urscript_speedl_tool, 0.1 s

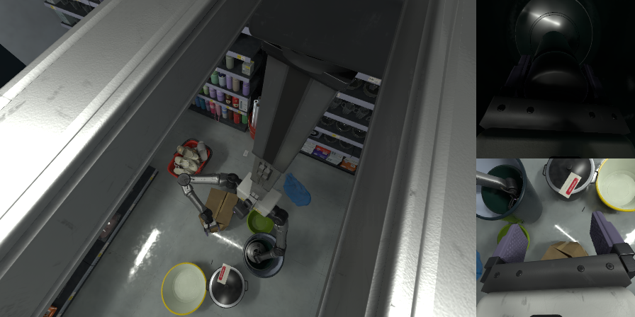R -200 1769 82, 26 67 -70, -94 0 -35, 94. L 206 2343 -104, 7 97 22, 95 0 -30, 66. Base. Camera 2518, 0 92 38, 100 0 0

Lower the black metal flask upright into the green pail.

speedl(in_tool([0.000, 0.000, 0.000, 0.00, 0.00, 0.00]), a=5) # right
rq_move(0) # right
speedl(in_tool([-0.003, 0.003, 0.020, 0.00, 0.00, 0.00]), a=5) # left
rq_move(102) # left
set_base([0.000, 0.000, 0.00])
